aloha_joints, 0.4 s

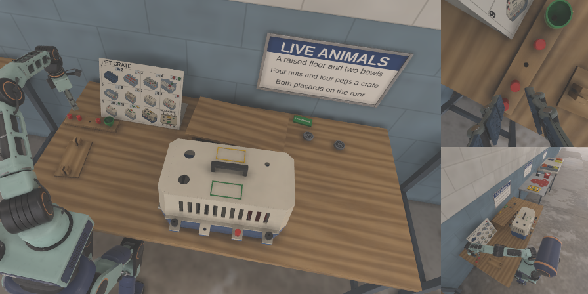R joints -35 61 -27 55 25 69 56, 640 247 138, 0 -1 -100, -71 -71 1, 36. Torso joints 314. Base. Camera -222 -567 1192, 58 6 -81, 17 -98 5
[-0.603, 1.064, -0.478, 0.967, 0.434, 1.199, 0.971, 0.26, 0.314, 0.000, 0.000, 0.000]

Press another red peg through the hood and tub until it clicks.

[-0.607, 1.066, -0.478, 0.980, 0.434, 1.178, 0.971, 0.26, 0.314, 0.000, 0.000, 0.000]
